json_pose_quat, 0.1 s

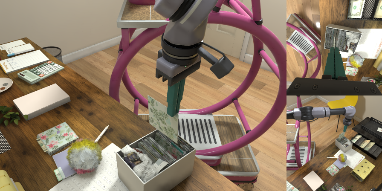R 150 668 226, 2 -12 -99, 72 69 -7, 0. Camera 195 1078 560, 4 -81 -59, -100 -3 -1
{"arm": {"position": [0.150, 0.668, 0.226], "rotation": [0.035, 0.392, 0.918, -0.052], "gripper": 0.000}}

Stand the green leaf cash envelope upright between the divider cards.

{"arm": {"position": [0.143, 0.679, 0.225], "rotation": [0.035, 0.421, 0.905, -0.047]}}
